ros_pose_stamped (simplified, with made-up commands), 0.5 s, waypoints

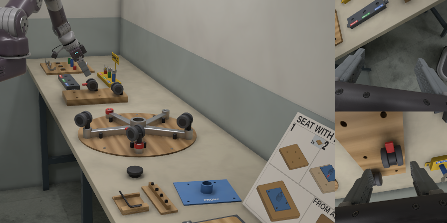R 598 -153 986, 31 -35 -88, 75 66 0, 70. L 438 248 1070, 46 -50 -73, -88 -22 -41, 94. Base. Camera -1292 -1335 1549, 88 36 -32, 39 -92 4
right_pose: {position: {x: 0.5980, y: -0.1530, z: 0.9857}, orientation: {x: 0.399, y: 0.885, z: -0.101, w: 0.219}}
right_gripper: {position: 0.0697}
left_pose: {position: {x: 0.4378, y: 0.2481, z: 1.0698}, orientation: {x: 0.691, y: -0.623, z: 0.365, w: 0.032}}
left_gripper: {position: 0.0940}
base: {forward: 0.0000, left: 0.0000, turn_left: 0.000}

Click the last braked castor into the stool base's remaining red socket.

right_pose: {position: {x: 0.6280, y: -0.1804, z: 0.9151}, orientation: {x: 0.396, y: 0.885, z: -0.100, w: 0.226}}
left_pose: {position: {x: 0.4375, y: 0.2478, z: 1.0699}, orientation: {x: 0.691, y: -0.623, z: 0.365, w: 0.032}}
base: {forward: 0.0001, left: 0.0000, turn_left: 0.000}
